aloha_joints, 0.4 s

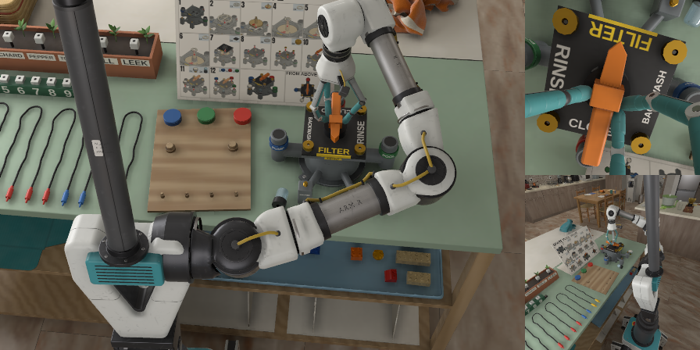R joints 127 72 -91 95 -81 112 133, 509 -401 157, -3 -1 -100, 32 95 -2, 24, tips 0 -31 199, 9 10 198, -4 9 197. Torso joints 180. Base. Camera -538 -305 1411, 57 4 -82, 4 -100 -2
[2.216, 1.263, -1.596, 1.659, -1.413, 1.952, 2.323, 0.13, 0.000, -0.031, 0.199, 0.009, 0.010, 0.198, -0.004, 0.009, 0.197, 0.180, 0.000, 0.000, 0.000]

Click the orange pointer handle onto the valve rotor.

[2.240, 1.242, -1.578, 1.629, -1.402, 1.995, 2.316, 0.28, 0.000, -0.042, 0.199, 0.026, 0.017, 0.199, -0.025, 0.017, 0.198, 0.180, 0.000, 0.000, 0.000]
